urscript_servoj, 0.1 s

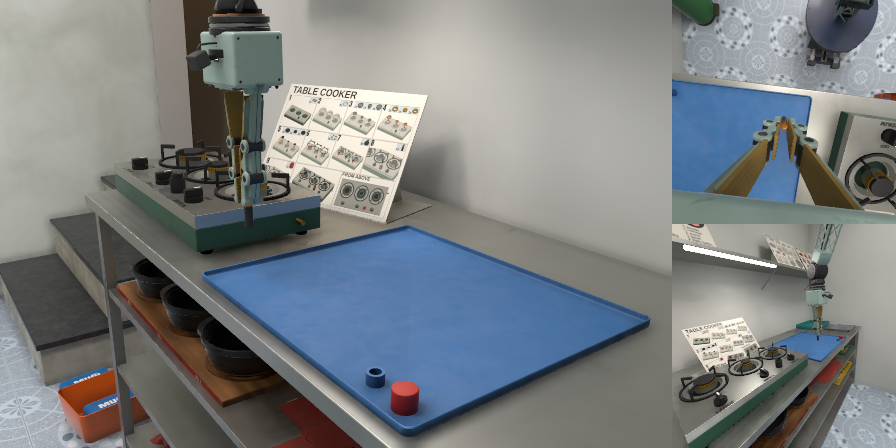R joints 27 34 116 -1 30 -25, 634 -314 169, 0 -2 -100, 2 100 -2, 12. Torso joints 148. Base. Camera 191 -1209 427, 54 79 -30, 83 -56 0
servoj([0.4730, 0.5930, 2.0164, -0.0256, 0.5234, -0.4354])
rq_move(237)
set_torso([0.148])
set_base([0.000, 0.000, 0.0000])

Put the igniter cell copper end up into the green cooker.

servoj([0.4020, 0.5674, 2.0528, 0.0072, 0.5249, -0.3937])
rq_move(255)
set_base([0.000, 0.000, 0.0001])
